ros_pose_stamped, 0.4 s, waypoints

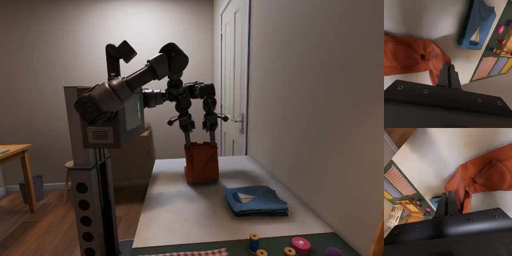R 411 -36 201, 15 -41 -90, 7 91 -41, 4. L 531 -14 201, 8 -45 -89, 14 -88 46, 4. Base. Camera 515 -1036 468, -8 98 -18, 100 8 -2
right_pose: {position: {x: 0.4109, y: -0.0363, z: 0.2006}, orientation: {x: 0.018, y: 0.974, z: -0.211, w: 0.082}}
right_gripper: {position: 0.0039}
left_pose: {position: {x: 0.5307, y: -0.0142, z: 0.2007}, orientation: {x: 0.969, y: 0.076, z: 0.023, w: 0.235}}
left_gripper: {position: 0.0039}
base: {forward: 0.0000, left: 0.0000, turn_left: 0.000}

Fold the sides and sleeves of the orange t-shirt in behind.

right_pose: {position: {x: 0.4084, y: -0.0565, z: 0.2005}, orientation: {x: 0.042, y: 0.973, z: -0.215, w: 0.077}}
right_gripper: {position: 0.0033}
left_pose: {position: {x: 0.5295, y: -0.0397, z: 0.2014}, orientation: {x: 0.970, y: 0.051, z: 0.017, w: 0.238}}
left_gripper: {position: 0.0026}
base: {forward: 0.0000, left: 0.0000, turn_left: 0.057}
